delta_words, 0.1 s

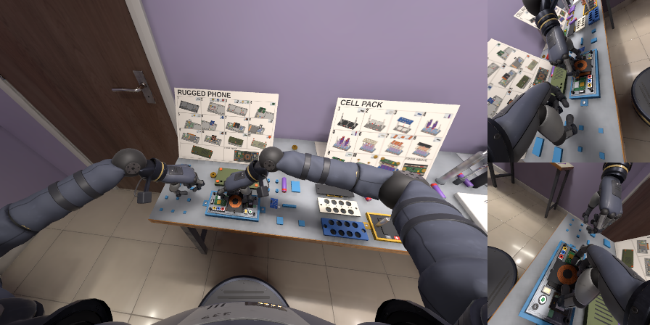R -29 557 290, -1 99 -16, -99 1 13, 29, tips 16 17 107, 16 78 108, 6 45 63, -10 43 56, -22 42 51. L -186 526 308, 0 100 0, -92 0 -39, 7, tips 17 -31 106, 18 -63 107, 6 -43 74, -10 -40 66, -21 -39 59. Base. Head 0 50. Camera 1378, 0 76 65, 100 0 0

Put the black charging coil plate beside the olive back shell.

R right 1 up 9 away 29 tipaway 0 close 16t500505498i501495498m500500500r500500500l500500500 L right 0 open 1t500500500i500500500m500500501r500500500l500500500 B500500500 E500499
